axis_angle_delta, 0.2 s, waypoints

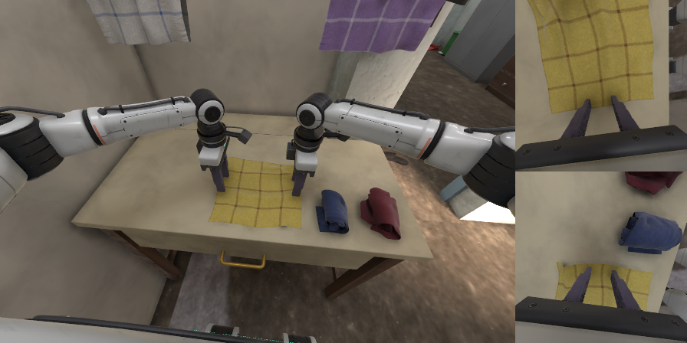R 524 -75 805, 0 0 -100, -100 1 0, 47. L 518 155 805, 0 0 -100, -100 1 0, 49. Base. Head 6 49. Camera 148 8 1286, 66 7 -75, 10 -100 0

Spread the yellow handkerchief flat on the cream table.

right position: 0.0 -0.2 -1.2; rotation: -0.99 0.11 -0.12 0.4
left position: 0.0 0.0 -1.2; rotation: 0.63 0.69 0.35 0.8
base: 0.0 0.0 0.0
